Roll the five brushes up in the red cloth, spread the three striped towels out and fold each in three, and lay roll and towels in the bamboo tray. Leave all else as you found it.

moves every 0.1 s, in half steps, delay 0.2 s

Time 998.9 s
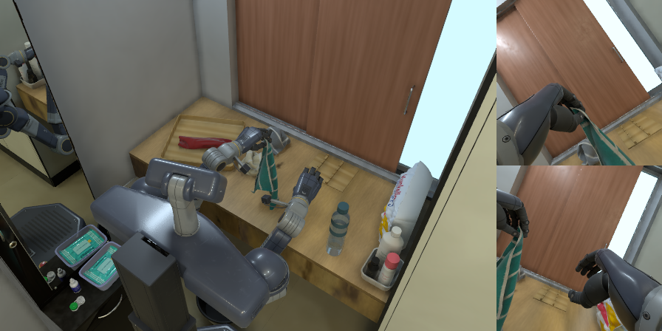C546 R543789503511564576544428554040t515519624i521574625m504574625r487575622l472577609e486835423 L512779546555567550455574450000t515453621i520442626m503444624r487449622l473447609e435831497

R501516489511494515500 L526474498506486497500
R497514497512494513500 L527474497507488499500
R497514503511494512500 L528474499507488499500
R497514506509496513500 L527474500506486497500
R497514506511496515500 L526474498506486497500
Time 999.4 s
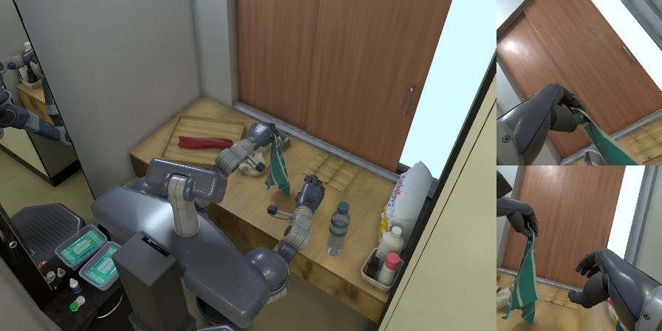C546 R542792501498556583550429549040t515519624i521574625m504574625r487575622l472577609e490840412 L519772546549563560462577449000t515453621i520442626m503444624r487449622l473447609e444826499

R496512504512494513500 L526474498506488497500
R496512504509494513500 L526474498506488497500
R495514507509494513500 L526474498506488497500
R495514507512494513500 L524476500506488497500
R497514506512494513500 L523478501506488497500
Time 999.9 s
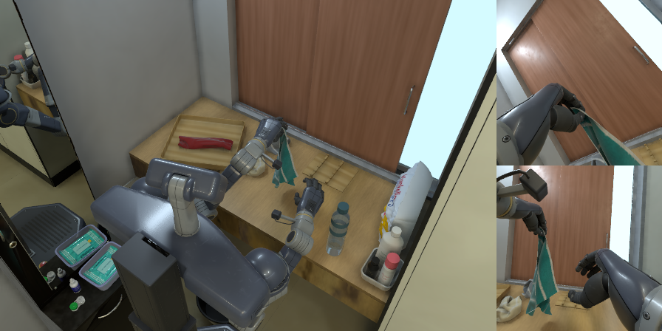C546 R541796503488548587557431546040t515519624i521574625m504574625r487575622l472577609e492841405 L526766547543560568469580449000t515453621i520442626m503444624r487449622l473447609e451821501

R497514506511494515500 L523478498504490499500
R495514507509496513500 L520480498504490499500
R494514505509496513500 L516482499504490499500
R493512507511494515500 L516482499504492499500
R494512505512494513500 L514484498504494499500
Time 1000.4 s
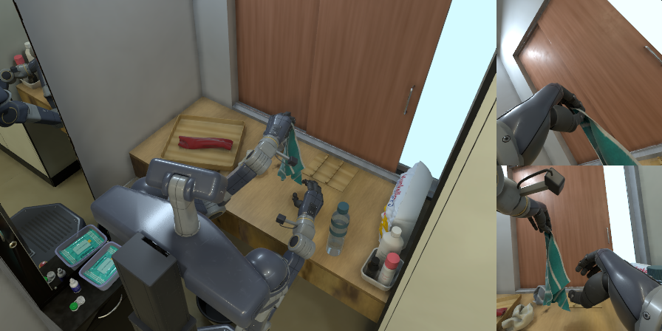C546 R540800505477536591564435542040t515519624i521574625m504574625r487575622l472577609e498843395 L533760548536555575476583450000t515453621i520442626m503444624r487449622l473447609e461815501

R496512504509496510500 L509488498504494499500
R499506501
L499496499500500500500
hold
hold
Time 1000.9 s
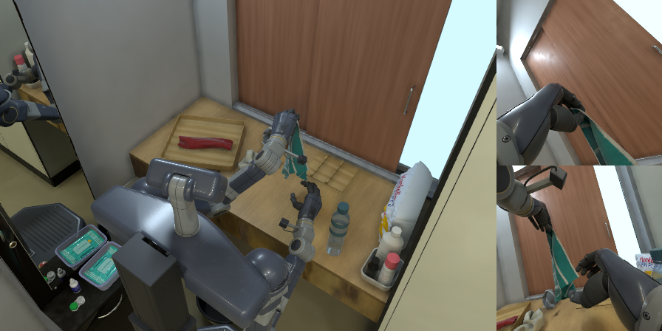C546 R539802507471527592568438539040t515519624i521574625m504574625r487575622l472577609e501843392 L536757548532553579479585451000t515453621i520442626m503444624r487449622l473447609e463812501

L499500499
hold
R496500498 L497502500
R494500500
hold
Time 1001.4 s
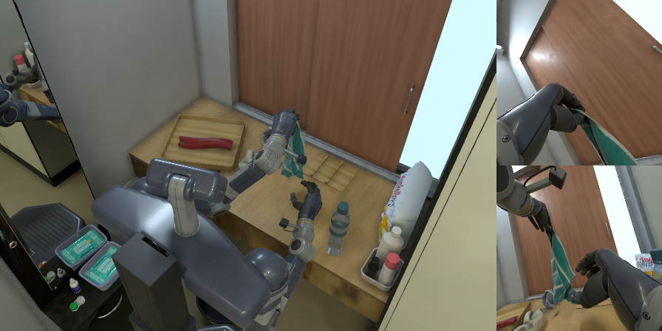C546 R539802507471527592568438540040t515519624i521574625m504574625r487575622l472577609e501843392 L536757548532553578479585451000t515453621i520442626m503444624r487449622l473447609e463812501

L499498499
hold
hold
hold
hold
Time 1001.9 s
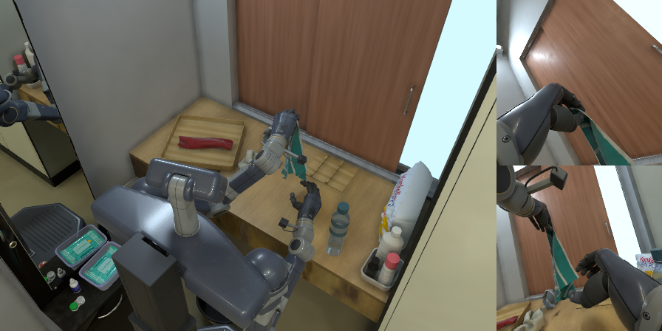C546 R539802507471527592568438540040t515519624i521574625m504574625r487575622l472577609e501843392 L536757548532553578479585451000t515453621i520442626m503444624r487449622l473447609e463812501

hold
hold
hold
hold
hold
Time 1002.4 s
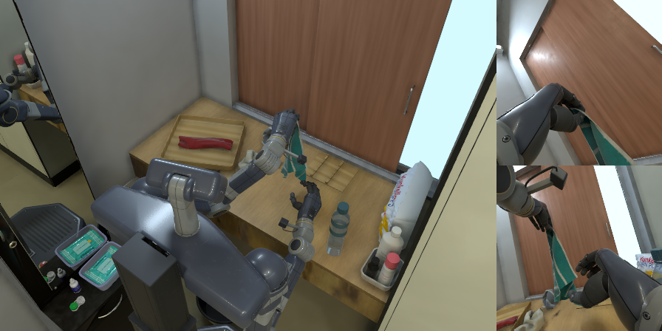C546 R539802507471527592568438540040t515519624i521574625m504574625r487575622l472577609e501843392 L536757548532553578479585451000t515453621i520442626m503444624r487449622l473447609e463812501

hold
hold
hold
hold
hold
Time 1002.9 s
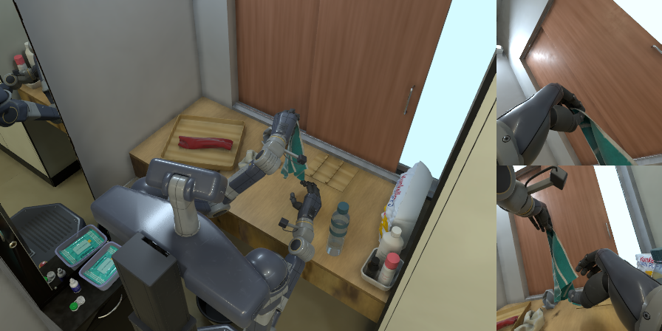C546 R539802507471527592568438540040t515519624i521574625m504574625r487575622l472577609e501843392 L536757548532553578479585451000t515453621i520442626m503444624r487449622l473447609e463812501

hold
hold
hold
hold
hold
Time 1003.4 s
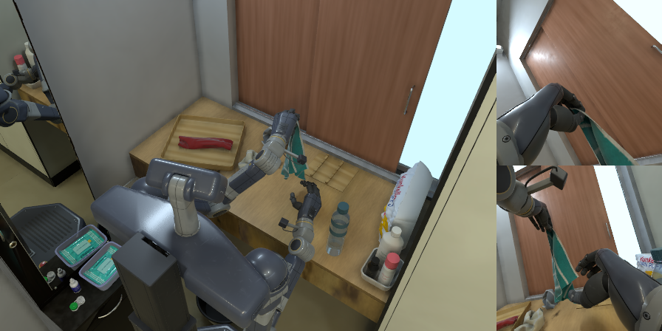C546 R539802507471527592568438540040t515519624i521574625m504574625r487575622l472577609e501843392 L536757548532553578479585451000t515453621i520442626m503444624r487449622l473447609e463812501

hold
hold
hold
hold
hold
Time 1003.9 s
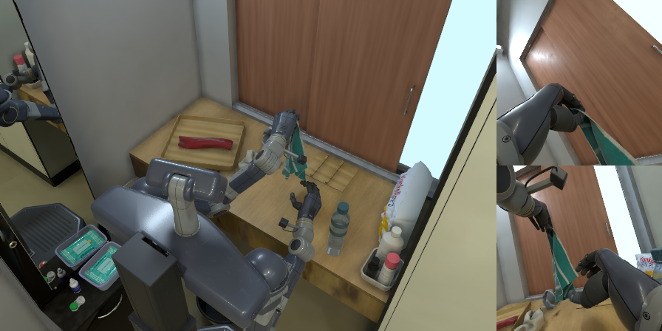C546 R539802507471527592568438540040t515519624i521574625m504574625r487575622l472577609e501843392 L536757548532553578479585451000t515453621i520442626m503444624r487449622l473447609e463812501

hold
hold
hold
hold
hold
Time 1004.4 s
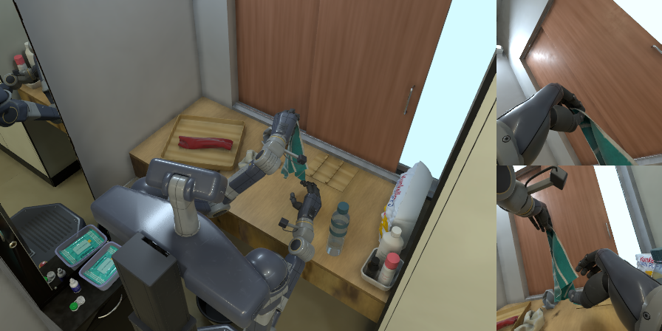C546 R539802507471527592568438540040t515519624i521574625m504574625r487575622l472577609e501843392 L536757548532553578479585451000t515453621i520442626m503444624r487449622l473447609e463812501

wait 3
R494498503498498504500t500501500r500497500l500497500 L490498501500502500500
R490498509498498507500t500508499i500497500m500498500 L484498503500506500500e482504510
R487500512498498510500t500503500m500497500e477498526 L477498507500508500500
R484500515498496513500t500507499i500497500e474498531 L475500509499510499500
R485500516498496513500t501515497i500492499m500495499e474498534 L473500509499510499500
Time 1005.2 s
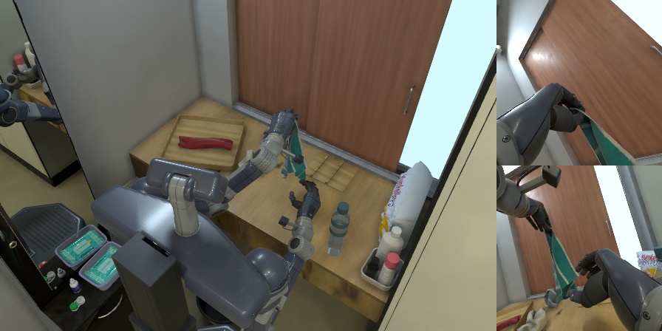C546 R538802509468526591570442541034t515524624i521572625m504573625r487572622l472574609e498843395 L533757549535553577477585452000t515453621i520442626m503444624r487449622l473447609e460813503

R485500516498496513500t500498500i500500501m500499500e474494534 L473498509500512500500
R484500518496494514500i500501500e474494534 L471498507500512500500
R482500519498494515500e476492533 L468498510500512500500
R481500520496496517500m500501500e476492533 L467498511500512500500
R481500520496496517500i500501500e476490533 L467498511500514500500
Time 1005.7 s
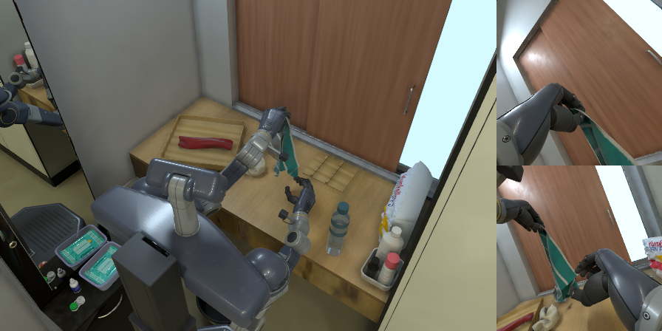C546 R533802514460523589575453546032t515524624i521570625m504571625r487572622l472574609e492841404 L526757552544554572472584454000t515453621i520442626m503444624r487449622l473447609e453817505

R482500522498494515500 L467500511500514500500
R482500522498494515500 L467498511500514500500
R483500520496496517500 L468498510500514500500
R484500518496496517500 L470498508500512500500
R484500518496494514500 L473498509500512500500
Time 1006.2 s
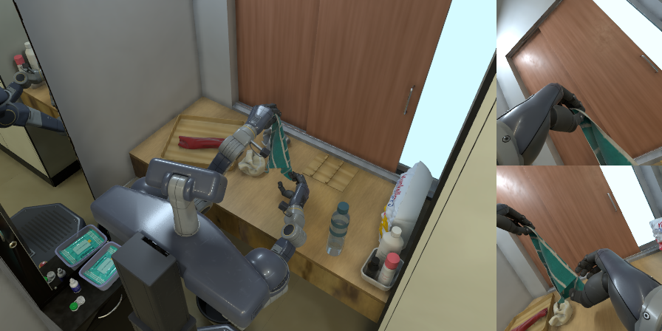C546 R528802521453519586580467551034t515522624i521571625m504571625r487572622l472574609e486839412 L518757555553554566466584458000t515453621i520442626m503444624r487449622l473447609e444820507

R485500516498496513500 L474500510500512500500
R487500515498496513500 L475500509500510500500
R487500515498496513500 L476498506500510500500
R489500512498496510500 L480498505500508500500
R490500509498498507500 L484498503500506500500
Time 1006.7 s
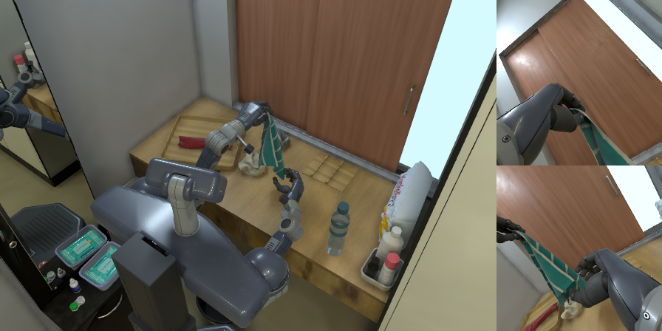C546 R524803526447515583581479555034t515522624i521571625m504571625r487572622l472574609e482836417 L511757558559554560462584462000t515453621i520443626m503444624r487449622l473447609e436821509

R494500503500500506500 L492498500500504500500
R499498499500500503500
R500498497 L500498497i500516494
hold
hold
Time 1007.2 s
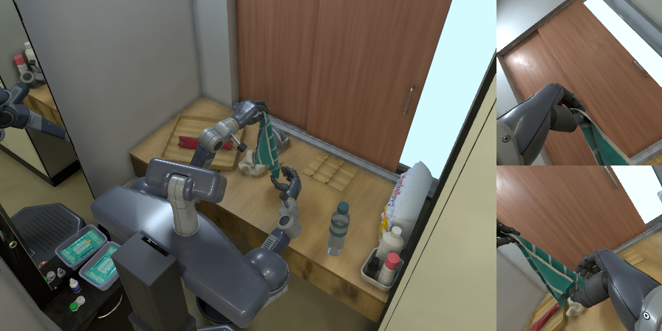C546 R522803528445513583581483556034t515522624i521571625m504571625r487572622l472574609e481835419 L509757559561554558461584463000t515453621i520443626m503444624r487449622l473447609e434821509

hold
Lr500501500
R502498496 L502496496
hold
hold
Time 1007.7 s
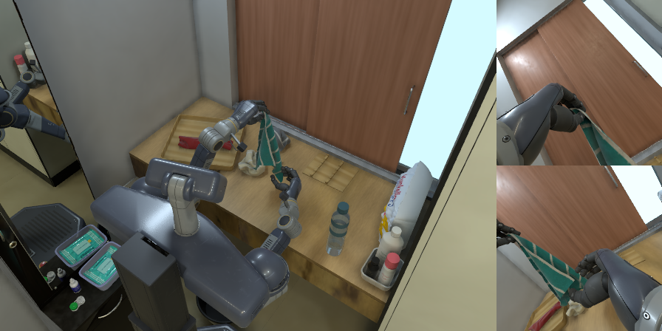C546 R523803528445513583581483556034t515522624i521571625m504571625r487572622l472574609e481835419 L509757559561554558461584463000t515453621i522443626m504445624r487449622l473447609e434821510

hold
hold
hold
hold
hold
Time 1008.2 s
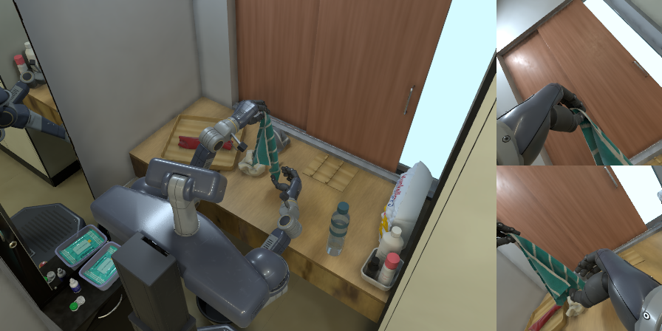C546 R523803528445513583581483556034t515522624i521571625m504571625r487572622l472574609e481835419 L509757559561554558461584463000t515453621i522443626m504445624r487450622l473447609e434821510

hold
hold
hold
hold
hold
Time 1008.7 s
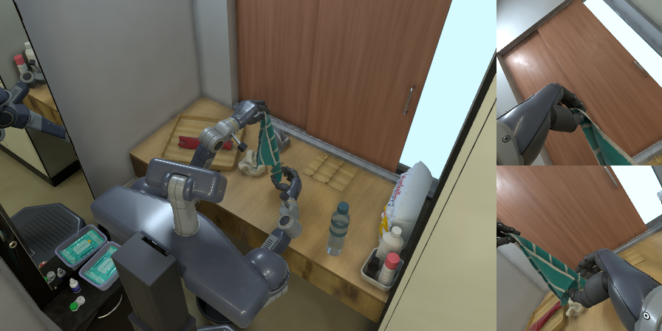C546 R523803528445513583581483556034t515522624i521571625m504571625r487572622l472574609e481835419 L509757559561554558461584463000t515453621i522443626m504445624r487450622l473447609e434821510

hold
hold
hold
hold
hold
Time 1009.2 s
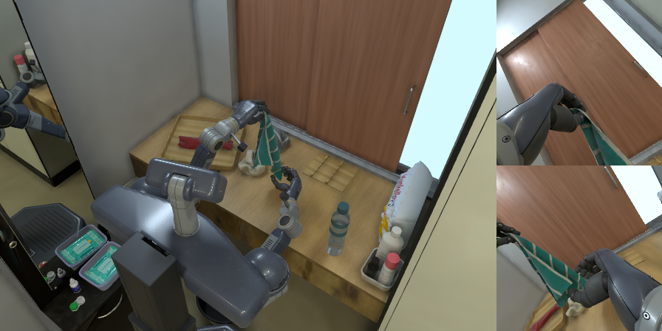C546 R523803528445513583581483556034t515522624i521571625m504571625r487572622l472574609e481835419 L509757559561554558461584463000t515453621i522443626m504445624r487450622l473447609e434821510

hold
hold
hold
hold
hold
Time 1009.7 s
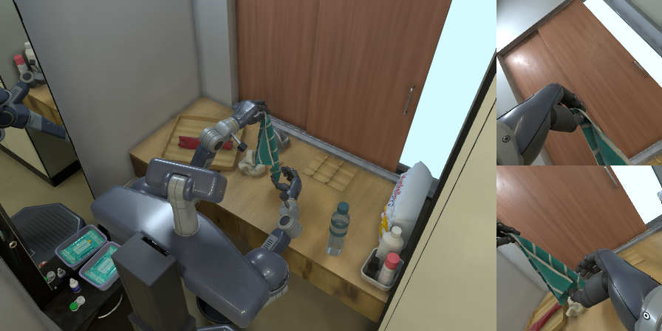C546 R523803528445513583581483556034t515522624i521571625m504571625r487572622l472574609e481835419 L509757559561554558461584463000t515453621i522443626m504445624r487450622l473447609e434821510

hold
hold
hold
hold
hold
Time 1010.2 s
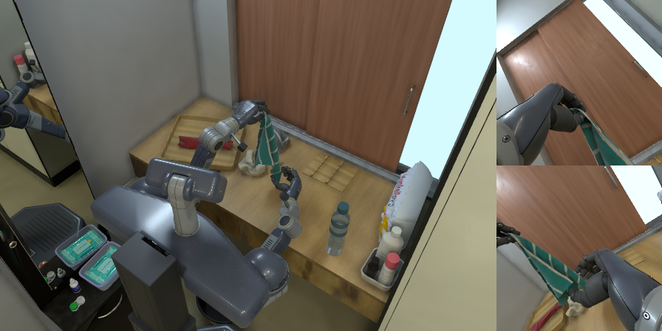C546 R523803528445513583581483556034t515522624i521571625m504571625r487572622l472574609e481835419 L509757559561554558461584463000t515453621i522443626m504445624r487450622l473447609e434821510

hold
hold
hold
hold
hold
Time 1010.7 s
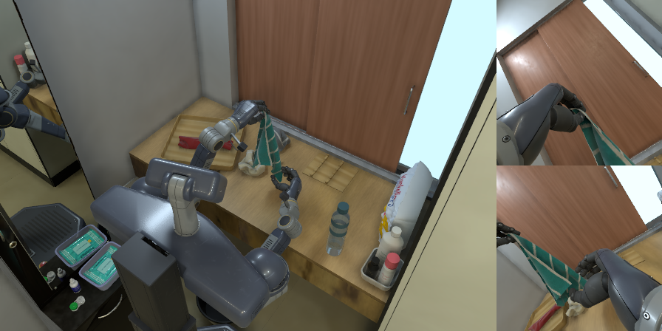C546 R523803528445513583581483556034t515522624i521571625m504571625r487572622l472574609e481835419 L509757559561554558461584463000t515453621i522443626m504445624r487450622l473447609e434821510

hold
hold
hold
hold
hold
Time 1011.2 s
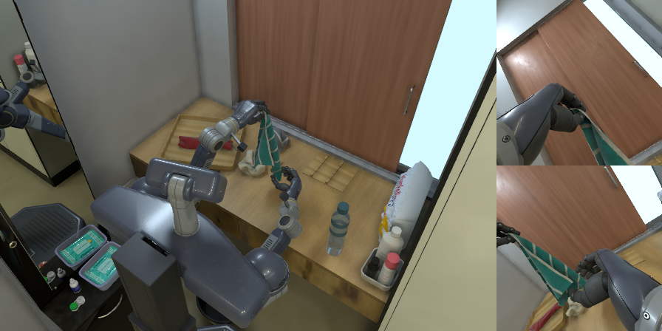C546 R523803528445513583581483556034t515522624i521571625m504571625r487572622l472574609e481835419 L509757559561554558461584463000t515453621i522443626m504445624r487450622l473447609e434821510

hold
hold
hold
hold
hold
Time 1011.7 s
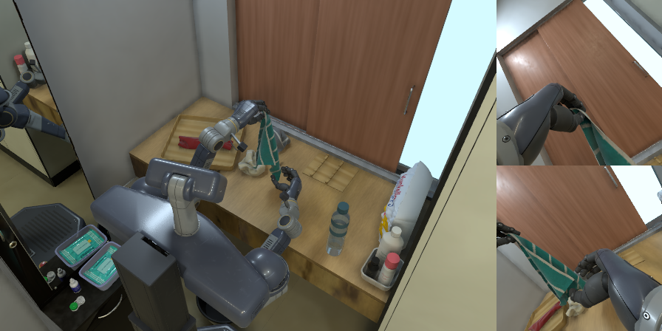C546 R523803528445513583581483556034t515522624i521571625m504571625r487572622l472574609e481835419 L509757559561554558461584463000t515453621i522443626m504445624r487450622l473447609e434821510

hold
hold
hold
hold
hold
hold
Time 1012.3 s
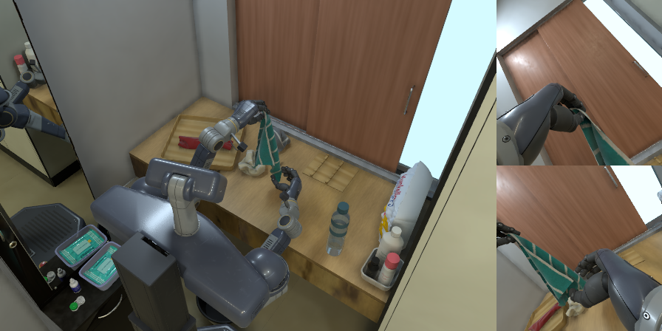C546 R523803528445513583581483556034t515522624i521571625m504571625r487572622l472574609e481835419 L509757559561554558461584463000t515453621i522443626m504445624r487450622l473447609e434821510

hold
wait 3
R501502513496490504500
R500502530492480510500
R501502534491478511500
R500502533490478509500 L500500497
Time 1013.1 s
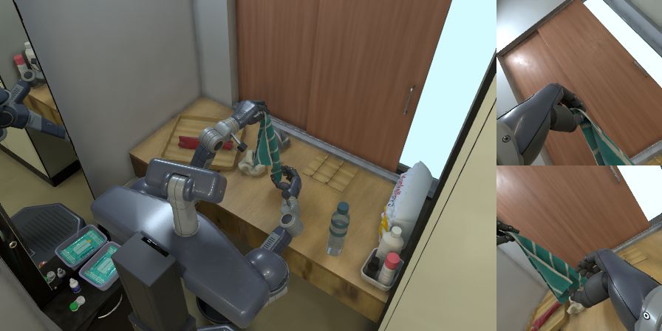C546 R522803531439513578577488563034t515522624i521571625m504571625r487572622l472574609e482833425 L509757559561554558461584463000t515453621i522443626m504445624r487450622l473447609e434821510

R498500531490478509500
R496500528491480511500
R492502524495488507500
R488502519
R484502515
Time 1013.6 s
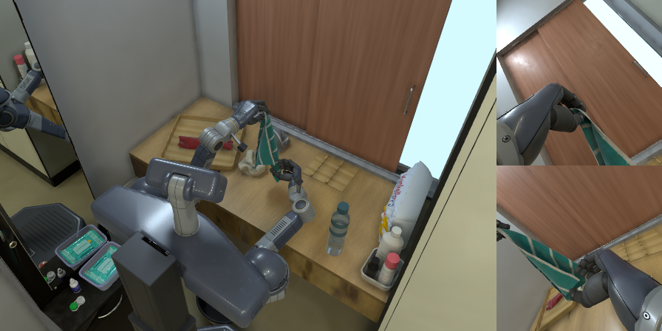C546 R521804539425513564565500576034t515522624i521571625m504571625r487572622l472574609e487826439 L509757559561554558461584463000t515453621i522443626m504445624r487450622l473447609e434821510

R481502512
R480502513e488492505
R481502515
R481502515
R482502510 L500498497
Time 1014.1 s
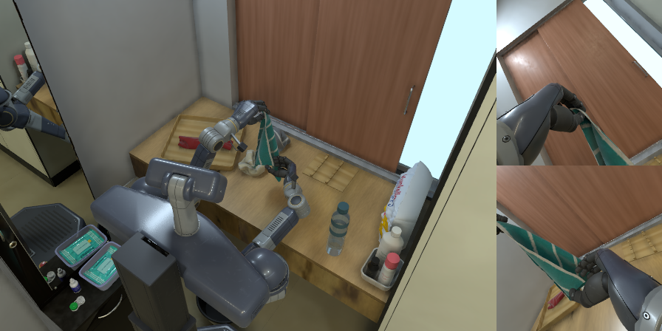C546 R516805544425513564565500576034t515522624i521571625m504571625r487572622l472574609e484825440 L509757559561554558461584463000t515453621i522443626m504445624r487450622l473447609e434821510

R490500504
R497498500
hold
Rt500502500i500497500m500498500r500498500l500497500
Rt500506500
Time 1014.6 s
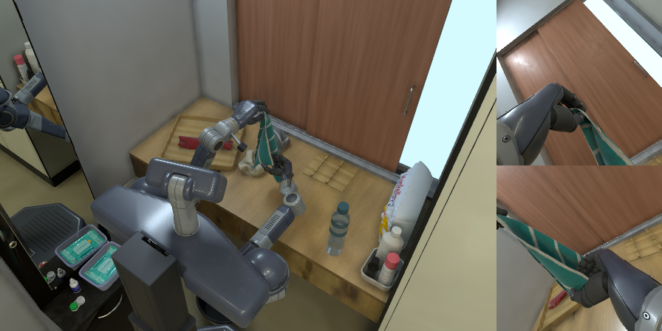C546 R513805546425513564565500576034t515522624i521571625m504571625r487572622l472574609e483825440 L509757559561554558461584463000t515453621i522443626m504445624r487450622l473447609e434821510

Rt500502500i500498500
Rt501507499i500497500m500498500r500499500
Rt500501500m500497500r500497500l500498500
Rt500506499i500497499m500498499
Rt499499501i500499500m500498500l500498500
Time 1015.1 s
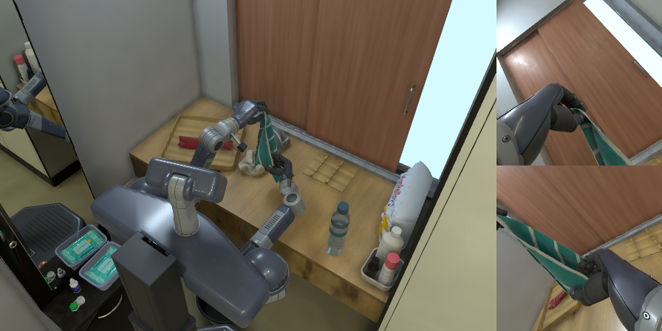C546 R513805546425513564565500576024t516528624i521567625m504568625r487569622l472571609e483825440 L509757559561554558461584463000t515453621i522443626m504445624r487450622l473447609e434821510

Rt500506499i500497500m500498500
Rt500500501i500499501r500497500l500497500
Rt500503500i500499500m500499500
Rt501510497i500495498m500497499
Rt500502500i500498500m500499500
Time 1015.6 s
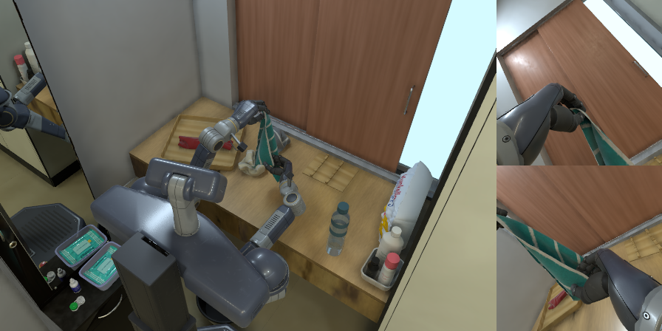C546 R513805546425513564565500576019t515531624i521565625m504565625r487565622l472567609e483825440 L509757559561554558461584463000t515453621i522443626m504445624r487450622l473447609e434821510

Rt500499501i500498501m500497501r500497500l500497500
Rt500497501i500502501m500501501
Rt501509497i500496498m500497499r500498500
Rt500499501i500499500m500498500
Rt499500501i500497501m500496500r500496500l500495500
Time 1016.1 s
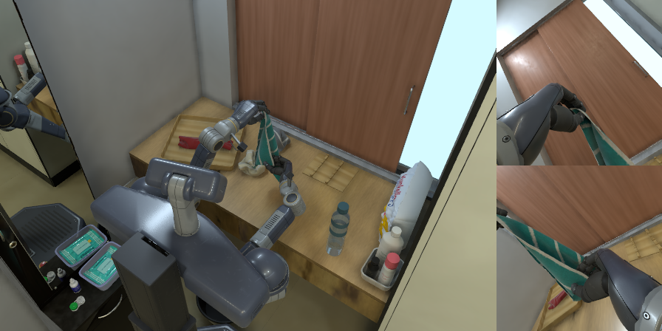C546 R513805546425513564565500576012t516536623i521562625m504563625r487562621l472564609e483825440 L509757559561554558461584463000t515453621i522443626m504445624r487450622l473447609e434821510

Rt499498502i500499501m500496500r500495500l500494500
Rt500503500i500495500m500495500r500495500
Rt500505500i500494500m500495500r500495500l501494500
Rt500505500m500495500r500495500l501494500
Rt500504500i500494500m500495500r500495500l500494500
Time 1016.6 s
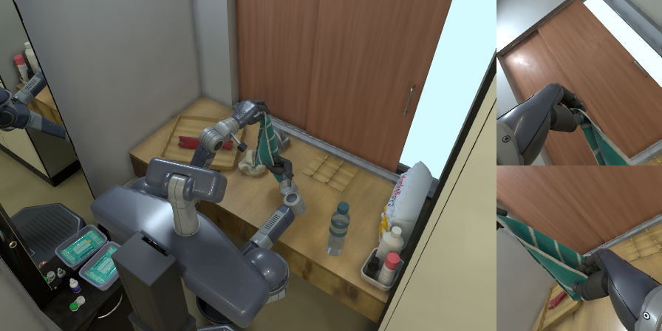C546 R513805546425513564565500576004t515538624i521557626m504556625r487556622l472557609e483825440 L509757559561554558461584463000t515453621i522443626m504445624r487450622l473447609e434821510

Rt500505500i500494499m500495500r500495500l500494500
Rt500507500i500492499m500495500r500495500
Rt500506499i500493498m500494499r500495500
Rt501509497m500496498
Rt502522493i498487495m500491496
